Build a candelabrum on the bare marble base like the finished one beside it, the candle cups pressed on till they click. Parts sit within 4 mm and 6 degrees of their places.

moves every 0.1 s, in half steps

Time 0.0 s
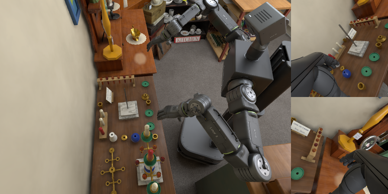C554 R517669465500600500405500532081t513490603i518589604m503590605r489590602l476588586e597616507 L530671344500600500595500469080t513510603i518411604m503410605r489410602l476412586e597655283

R502498502 L502498502
R502496502 L502494502
R502488502e498490500 L502486502e498488500
R502474502e498476500 L502474502e500474500
R502460502e498462500 L502462502e500460500
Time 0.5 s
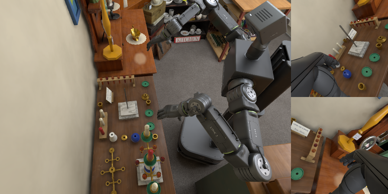C554 R517667465500600500405500532081t513490603i518589604m503590605r489590602l476588586e597614508 L530669344500600500595500469080t513510603i518411604m503410605r489410602l476412586e597653283

R504450501e500452498 L504450501e500450500
R504440501e502448498 L504438501e494448501
R502438502e502448498 L502438502e492448501
R502446502e500452498 L502446502e494452501
